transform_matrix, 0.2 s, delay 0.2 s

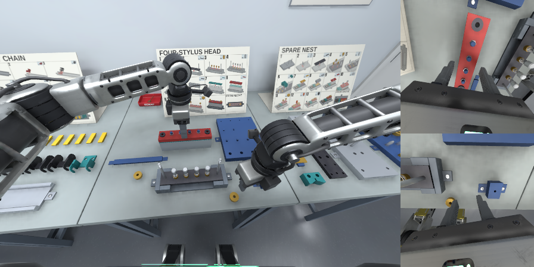R 274 -149 913, 1 0 -100, 32 -95 0, 42. L 459 59 962, 0 0 -100, -100 -9 0, 58. Base. Head 0 48. Camera 118 0 1311, 67 0 -74, 0 -100 0
right matrix: 0.946 0.324 0.008 0.274 0.324 -0.946 0.001 -0.149 0.008 0.001 -1.000 0.913; gripper: 0.042
left matrix: 0.085 -0.996 0.000 0.459 -0.996 -0.085 0.001 0.059 -0.001 0.000 -1.000 0.962; gripper: 0.058
base: 0.000 0.000 0.000
head: 0.001 0.837

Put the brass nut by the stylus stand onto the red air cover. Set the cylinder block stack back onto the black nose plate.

right matrix: 0.858 0.514 0.004 0.260 0.514 -0.858 0.001 -0.135 0.004 0.001 -1.000 0.910
left matrix: 0.086 -0.996 0.001 0.459 -0.996 -0.086 0.000 0.060 0.000 -0.001 -1.000 0.926
head: 0.002 0.836
